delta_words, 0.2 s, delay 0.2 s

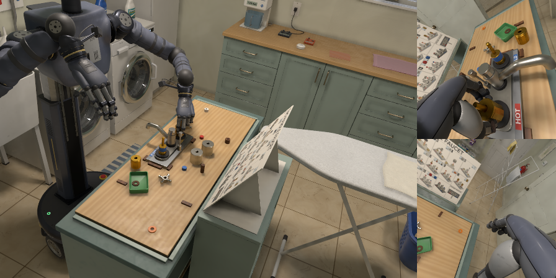R -250 516 827, 0 100 0, 83 0 -55, 96, tips 15 -12 123, 21 106 124, 4 106 125, -13 107 122, -28 104 102. L -22 840 1232, 0 100 0, -12 0 99, 33, tips 14 -23 124, 24 -70 125, 6 -70 125, -10 -41 58, -21 -41 53. Base. Camera 1774, 7 58 81, 99 -12 0

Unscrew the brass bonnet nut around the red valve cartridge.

R right 0 L down 1 ccw 49 close 15t503480495i498510498m500510497r500499499l500500499 B500500500
